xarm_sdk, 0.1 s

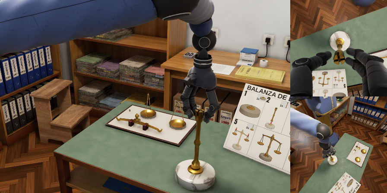R 758 -571 1130, -2 -3 -100, 20 98 -3, 39, tips 0 -31 176, 15 30 178, -15 30 178. Base. Camera -166 -1076 1670, 71 57 -41, 63 -78 0
arm.set_servo_cartesian([758.0, -570.7, 1130.2, -178.1, -0.9, 168.5])
arm.set_gripper_position(219)
arm.move_thumb(0.0, -31.3, 176.4)
arm.move_index(15.2, 30.5, 178.1)
arm.move_middle(-15.2, 30.4, 177.7)
base.move(0.0, 0.0, 0.0)

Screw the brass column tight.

arm.set_servo_cartesian([759.2, -570.8, 1130.3, -178.9, -1.6, 193.0])
arm.set_gripper_position(218)
arm.move_thumb(0.0, -31.1, 176.5)
arm.move_middle(-15.2, 30.3, 177.6)
